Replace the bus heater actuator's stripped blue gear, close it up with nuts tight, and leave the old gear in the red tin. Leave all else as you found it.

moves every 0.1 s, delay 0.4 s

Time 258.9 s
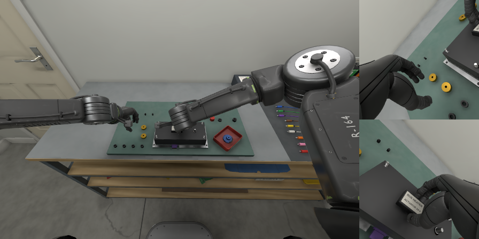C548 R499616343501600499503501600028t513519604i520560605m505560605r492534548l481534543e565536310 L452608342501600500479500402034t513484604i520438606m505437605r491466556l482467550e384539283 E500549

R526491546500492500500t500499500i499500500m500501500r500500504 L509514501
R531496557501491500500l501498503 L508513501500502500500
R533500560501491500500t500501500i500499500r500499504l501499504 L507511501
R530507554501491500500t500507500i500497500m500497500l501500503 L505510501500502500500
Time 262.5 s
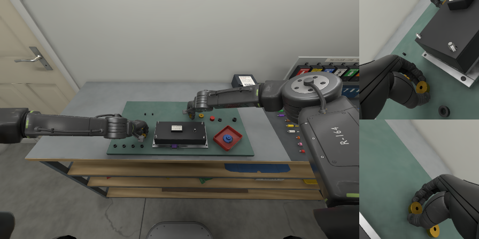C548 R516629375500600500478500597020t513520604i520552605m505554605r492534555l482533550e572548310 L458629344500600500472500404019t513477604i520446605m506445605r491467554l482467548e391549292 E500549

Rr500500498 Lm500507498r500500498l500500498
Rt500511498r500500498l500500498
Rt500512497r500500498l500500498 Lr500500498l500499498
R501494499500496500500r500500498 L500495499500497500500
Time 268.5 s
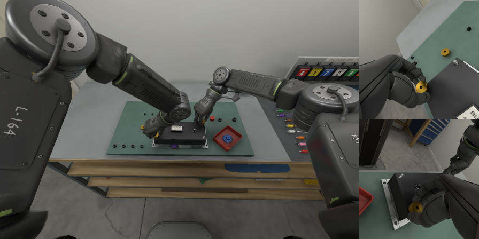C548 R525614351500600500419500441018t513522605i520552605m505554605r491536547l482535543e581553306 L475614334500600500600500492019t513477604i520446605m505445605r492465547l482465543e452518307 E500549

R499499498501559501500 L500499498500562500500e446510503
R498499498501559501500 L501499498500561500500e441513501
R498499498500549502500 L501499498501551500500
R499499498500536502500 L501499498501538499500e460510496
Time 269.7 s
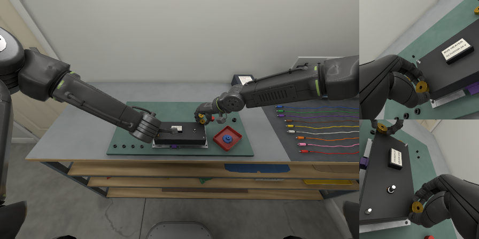C548 R525614351500600500422500563018t511522604i520551605m505555605r491536547l482535543e589527298 L475614334500600500513500401019t513477604i520446605m505445605r492465547l482465543e421522306 E500549

R502499501501548500500 L500499497500549499500e456529476
R501499501501554500500t500509497m499489496 L499500497500555500500i498508498m500508497r500499500e463525477
R501499500501554500500 L498499497500556500500e478511484
R502499499501552500500e468505518 L499499497500553499500t500488497m500509496
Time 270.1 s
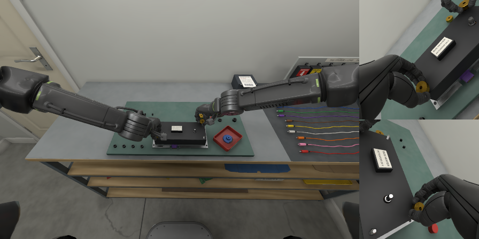C548 R524615350500600499447501585013t514526604i520548604m506556606r491536547l482535543e592530297 L476614334500600500478500403019t513477604i520446605m505445605r492465547l482465543e408530302 E500549

R502499499501548499500e462496518 L499499498501548498500e503492500
R502499498500545499500t499508498m498487495e456485516 L499499500501544498500
R502499497500544499500e450476513 L500499499501544499500
R502499497500549499500t498507498m498488496e440472511 L500499498500551499500
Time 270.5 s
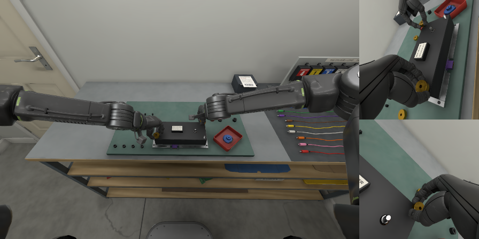C548 R524614351499600500503500600013t515527603i519549604m507557606r491536547l482535543e590537301 L475614333498600499425498434019t513475604i519444606m505443605r492464547l482465543e396537295 E500549

R502499497500555499500e438477508 L500499498499558499500
R503499497500560499500t497506498e436485506 L499499498499562499500
R502499497500560499500t496506498i499495499m499486494e441492503 L499499497499562499500t498489497i499511497
R501499496500552499500m499485494e451497501 L500498497499554499500
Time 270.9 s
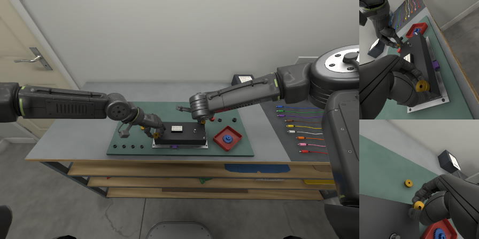C548 R524615351499600500559501581014t516528603i520551605m506558606r491536547l482535543e571531307 L475615334499600501401499489019t514476604i519444606m505444605r492464547l482465543e395541295 E500549

R500499495499541499500t494507498e460499499 L500498497499543500500
R499499494499525500500e474500499 L500498498499526500500
hold
hold
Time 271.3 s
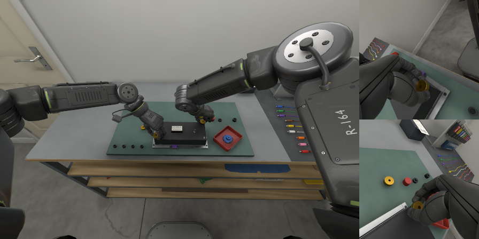C548 R525614352500600501594500534014t517527604i520551605m506557605r491536547l482535543e556527308 L475614333500600502413499549019t513475604i520444606m505444605r492464547l482465543e400548300 E500549

Rt493508497i499497499m499487495
hold
R500499498500500500500
Rt492508497m499488495
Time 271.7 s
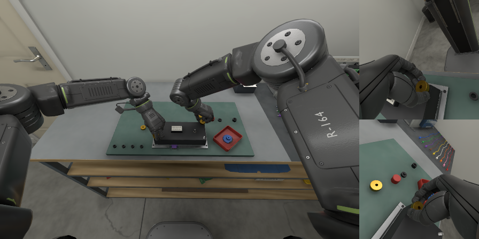C548 R525614352500600501600500506014t517527604i520550605m506556605r491536547l482535543e546525308 L475614333501600501431500572019t513476604i520445606m505444605r492464547l482465543e407550304 E500549

hold
R499499497m499487495
hold
R500499498500500500500
hold
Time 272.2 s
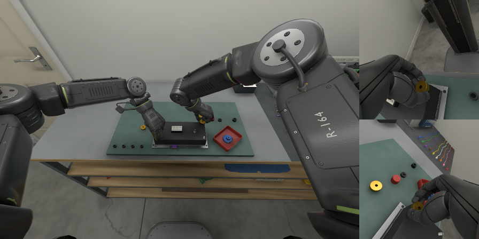C548 R525614352500600501600500506014t516526604i520550605m506556605r491536547l482535543e546525308 L475614333501600501431500572019t512476604i520445606m505444605r492464547l482465543e407550304 E500549

Ri499499500
hold
Rm499488495 Lt501489497i499509497m500509497
R499499495500499500500t497504499m500494498 L500499498t500495499i499504499m500504499
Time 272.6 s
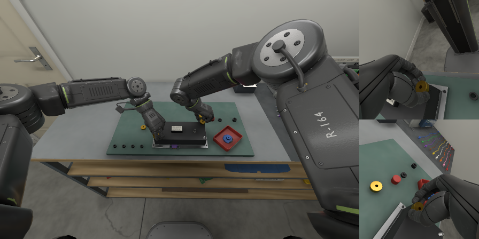C548 R525614353500600501600500506014t515526604i520549604m506556605r491536547l482535543e546526308 L475614333501600501431500572019t512476604i520446606m505444605r492464547l482465543e407550305 E500549

R497500493499497500500t501500500i501500500m501500500 L500499498500498501500t500501500i500499500m500500499
R497500492499487499500t500499500i500501500m500501500 L500499498500487501500m500499500
R497500493499473499500t499498500i500501500m500501500 L500499498500471500500t500501500i500498500m500498500
R499499494499458499500t498498500i499501499m499501499e520489497 L500499498500456500500t500502500i500498500m500498500e474493482
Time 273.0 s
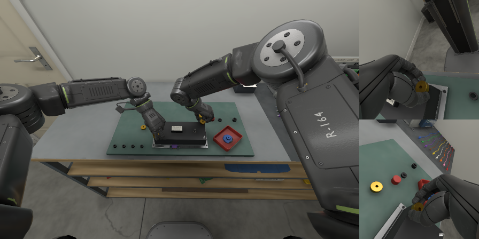C548 R526614353499600501600500506014t514525604i519549605m505556605r491536547l482535543e546526308 L475614333501600501431500572019t512476604i520446605m505444605r492464547l482465543e407550305 E500549

R500499494499448500500t499497500i499501499m500502499e539496498 L500498498500445500500t500503500i500497500m500497500
R500499496499443500500t499494500i499506499m500504499r500499503l500500502e552502498 L501498498500440499500t501505500i500494500m500496500r500502502l500501503
R500499497500441500500t499495500i499506499m500504500l500498504e555504496 L502499499500438499500m500496500r500502505
R500499498500444500500i499506499m499502500r501497504l500499503e555509494 L503498499500442499500i500497500r500502505l501502503
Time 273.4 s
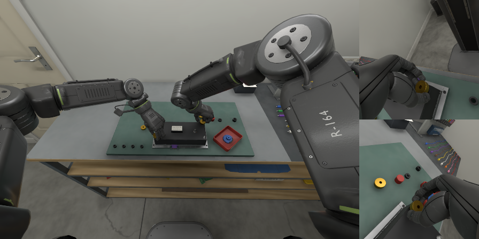C548 R525614351500600501597500524020t515524604i520554606m506559606r491536547l482535543e547524308 L475614333500600501418499558023t512478605i520443606m505442605r492464547l482465543e405550303 E500549

R500499498501449500500t499498500i500503500m499500500r500499505l501498504e555515492 L502498498500449498500i500500499m501500500r500500503l501502503e503461495
R501499498501455501500i500500501m500499500l501499503e555521491 L503498497499455498500i500501500m500502500r500500502e498485495
R501499498501454501500e556529488 L503499496499454498500m500502500r500500502
R501499499500449500500r500500502l500500501e559532483 L502499499500447499500l500500501
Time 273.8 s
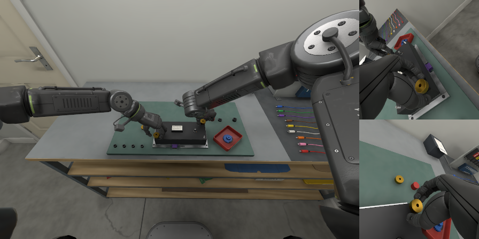C548 R525614351500600500557500582032t514518604i519562605m506563605r491534550l481534546e566523306 L475615334498600501401498484033t512483604i520437606m505436605r492466551l482466546e396540296 E500549

R501499499501444500500l500500501e554531480 L501498502502440499500r500500502l500500501
R502499499501441500500e544524480 L501497503503437499500
R502499500501442500500e530515484 L501497502503439499500
R502499500501446501500e518509489 L501497501502443499500l500499501e534506527
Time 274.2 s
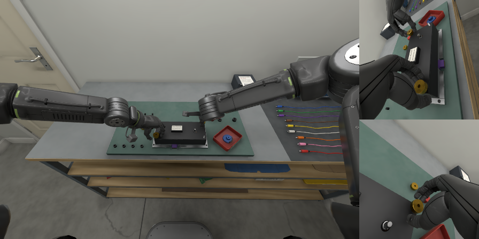C548 R525614351500600499505501600032t513517604i519562605m506562605r491534554l482533549e584531302 L475615333498600498424498435032t513483604i520438606m505438605r492467554l482468548e394538294 E500549

R501499501501449501500 L500499500501446500500e543488529
R501498502502452501500 L500499499501449501500e553470529
R500497503502454501500 L500499499501451501500e565456526
R500498501501452501500 L499499500500449502500e572449520
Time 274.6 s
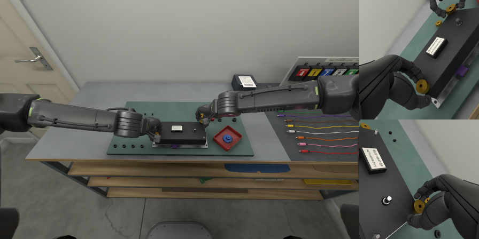C548 R525615350501600499449502586032t513517604i519562606m506562605r491533555l482533550e595537298 L475614334500600499476499403032t513483604i520438606m505438605r492467555l482468549e397544298 E500549

R500498499500447501500 L499498500500444502500e576451513
R499499498500442502500 L498498500500439502500e573462507
R498498498500440502500 L499498500500437501500e568470502
R498499498500443502500 L499498499500440501500e562476498
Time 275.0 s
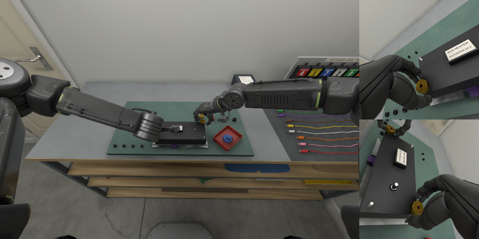C548 R526614351502600500412502547032t513517604i519562606m506562605r491533555l482533550e597540296 L476614334502600500533499406032t513483604i520438606m505438605r492466555l482467550e413537307 E500549

R498499498500448501500 L500498499500446500500e550484497
R498499498500460500500t500504501i500494500m500495501e464503518 L500497499500458500500t500495500i500506500m500505500e534492497
R499499498500475500500m500495501 L500498499500473500500
R499498499500488499500i500494500m500495500 Lt500495500i500507500m500505500
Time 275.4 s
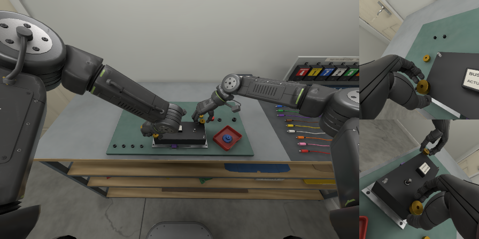C548 R525614351501600501401501483032t513517604i519562606m506562605r491533555l482533550e593551300 L475614334501600500586500448032t513483604i520438606m505438605r492466555l482467550e436523310 E500549

R499499499500497499500t499499500i500494500m500494500 L500499499500497500500t500496500i500507500m500505500
R499499499500510499500i500494500m500494500e505494497 L500499499500511500500t500501500i500502500m500505500
R500500499500526499500i500494500m500494500 L499499499500527500500m500505500
R500499498501541500500i500494499m500493499 L499500499500543500500t500496499i499506498m500501499
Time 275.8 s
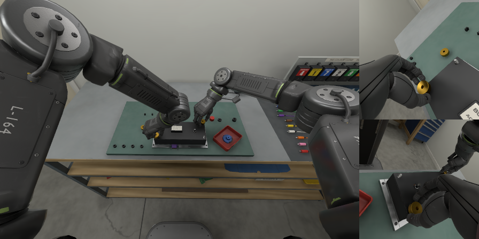C548 R525614351499600500418499443026t513519605i519557606m506558606r491533555l482533550e582554305 L475614334500600500600500491024t513479605i520443606m505442605r492466555l482467550e449519308 E500549

R501500499501552500500t500507499i500497499m500497498e536487480 L500500498500554500500t501488497i499508498m500502498r500500499l500500499e478492495
R501499499501558501500t501513497i499496498m499495497r500501498l501500499 L501500498500561500500t501482496i499509498m500504498r500500497l501500498e457506499
R501499500500561501500t502518496i499494498m499491496r500500497l501500498 L501499498500563500500t501482495i499509497m500505498e444511499
R500498499500555502500t502514496i499493497m499489495 L500499499501557500500t500485496i498511497m500506498l501500498
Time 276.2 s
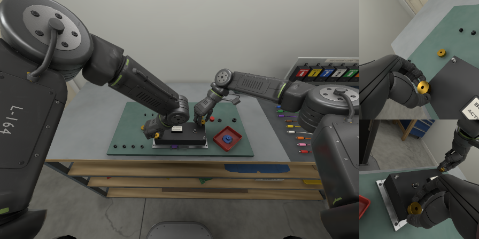C548 R525615351501600500407501462021t512517605i520550606m506553606r491533555l482533550e587553303 L475615334500600500595500469021t513480605i520446606m505447606r492466555l482467550e449517307 E500549

R499498499501543502500t501512497i499492497m499488495r500500498l501500498 L500499498501545500500r500500498l500500498e460506495
R500499499501532502500i498492497r500500498l501500498e489460499 L500499498500534500500r500500498l500500498e464509495
R500499498501526501500i498493498r500500498 L500499498500528500500r500500498l500500498e464514495
R501498498500525500500t500510497i498495498m500490496r500500498l500500498e468451505 L500499498500526500500e463517495
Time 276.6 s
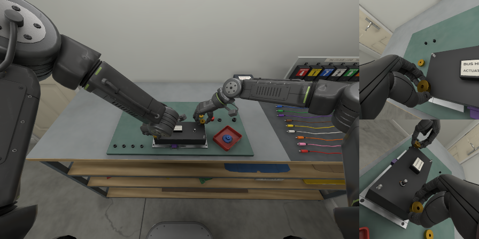C548 R525615351502600500402502520018t513522604i520551605m506555606r492534553l482533548e594546299 L475614334500600500559500419018t513477604i521445606m505446605r492467553l483467548e438517307 E500549

R502498497500525500500t501513497i499493498m500489496r500500498l500500498e472463503 L500499498500526500500r500500498l500499498e462520494
R501499496499526500500r500500498 L500500498500527500500e461522492
R501499497500528501500m499489495r500501498l500501498e517522498 L500499498500529499500e457524487
R501499498501530501500t501512497e525539498 L501500498500531500500r499499499l500499499e458525486
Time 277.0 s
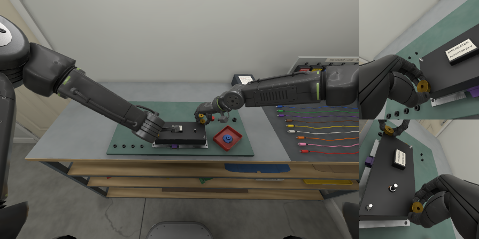C548 R525614351500600501419500559017t513522604i520550605m505554606r492533551l483533546e590527298 L475614334500600500518500402018t513477604i521445606m505446605r492467550l482467546e422521305 E500549

R502499499501535500500e521544500 L501499498500536500500e457527482
R503498499501545500500 L500500498500546500500e456529478
R503498499501552500500t503511497r500501499l500501499 L499500498500553500500e460527477
R502498498501553500500 L499500497500555499500m500508497r500499499l500500499e473516482
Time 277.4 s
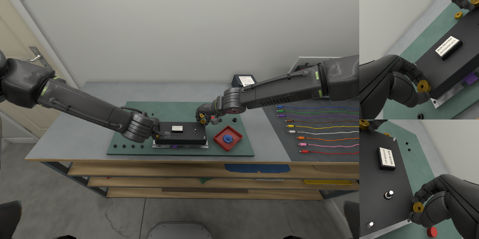C548 R525614350500600499441500581016t511523604i520549605m505555606r492534549l482534544e592529297 L475614334500600500485500401018t512477604i521446606m505446605r492466549l482466544e409528302 E500549

R502499497501551500500e471507518 L500500497500553499500e491496491
R502499497501547500500t500510497i498493497m500486494r499501499e467501518 L500500498500548499500e503489499
R502500497500544499500e460491517 L500499500501543499500
R502500496500541499500e458481514 L500499500501540499500t504487496i498512496r500499500
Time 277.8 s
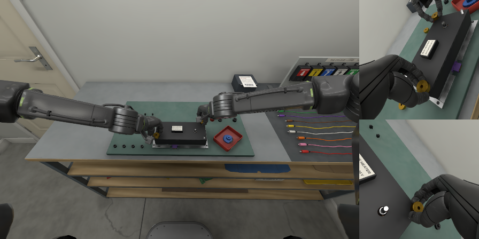C548 R525614351500600500491500600016t513524604i521550605m505556606r492535548l482535543e591538299 L475614333499600500434499425018t512476604i521445606m505445605r491466548l482465543e397536295 E500549

R502500496499543499500i498492497m500488495e449473512 L500499499500544499500
R501500496499550499500e438471510 L500499498499552499500
R501500496499557499500m499489496e433475507 L500499498499560499500
R501500495499560499500m499487495e437486505 L500499498499564498500t500487496m500507497
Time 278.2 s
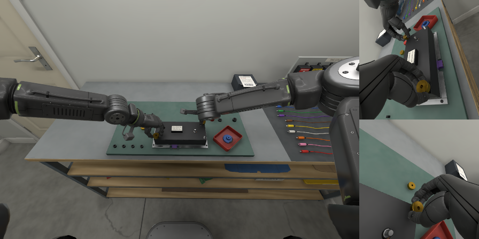C548 R525614351499600501542500591017t514524604i521550605m505555606r491536547l482535543e579536305 L475614334498600501405499468018t513476604i521445606m505446605r491465547l482465543e396535295 E500549

R501499495500557500500e447493502 L500499497499560498500
R500499495500548500500e454498501 L500499497499550499500
R498499495500534500500t497511497e468499499 L500499497499535499500
R498499495499519500500e481502500 L500498498499520500500
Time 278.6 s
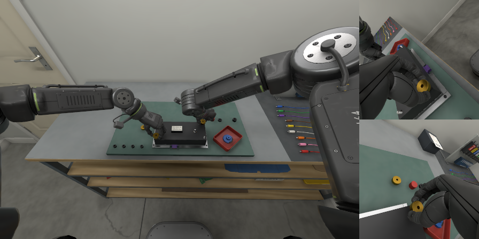C548 R525614351499600501581500558017t514523604i521551605m506555606r491536547l482535543e564528308 L475614334498600501403498522018t514476604i521445606m505446605r492464547l482465543e397544297 E500549

Re490502500 Lt501489497i498510497m500506498
L499499498
hold
Lt501487497i498511497m499507498
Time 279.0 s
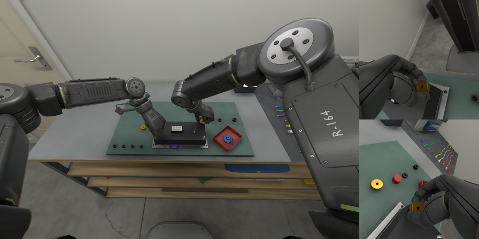C548 R526614351500600502600500510017t514523604i521550605m506554606r491536547l482535543e549525308 L475614333500600501428500569018t513477604i521446606m505446605r492464547l482465543e406549304 E500549

R500499498500500500500 Lt502486496
Rt497511497 Lm500507497
hold
R499499497
R500499498500500500500i498495498
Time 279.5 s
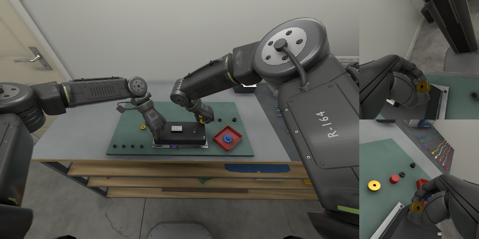C548 R526614351500600502600500506017t514523604i521550605m506554606r491536547l482535543e546525308 L475614333500600500431500573018t512477604i521446606m505446605r492464547l482465543e408549305 E500549

hold
R500499498
hold
R500499498500500500500
hold
